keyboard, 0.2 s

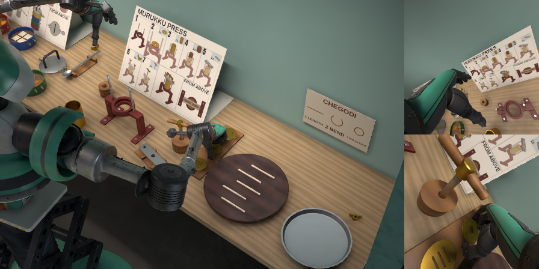R -16 1428 1237, 17 99 -4, 18 1 98, 42, tips 15 8 119, 15 85 119, 6 44 74, -10 40 66, -21 39 60. L -349 1066 1425, 0 100 0, -40 0 -92, 96, tips 15 12 123, 21 -106 124, 4 -106 125, -13 -107 122, -28 -104 102. Base. Camera 1445, -3 74 67, 100 4 0

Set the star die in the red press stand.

R> d1 f2 x7 thumb 0 4 -6 index 0 -4 -6
